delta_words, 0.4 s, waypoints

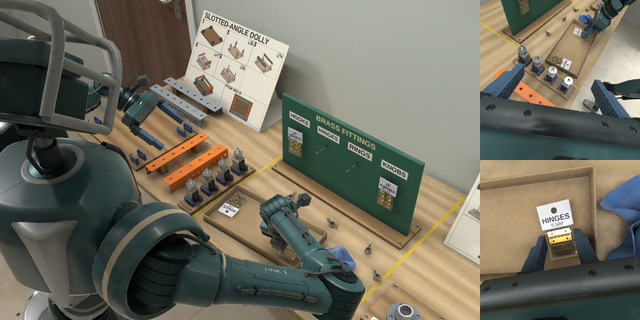R 67 1038 852, 18 94 28, 84 0 -54, 43. L -246 841 1104, 76 58 -30, -37 0 -93, 110. Base. Camera 1058, -4 65 76, 100 6 0

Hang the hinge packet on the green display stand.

R right 1 up 16 away 1 tipaway 0 close 11 L right 0 B500500500
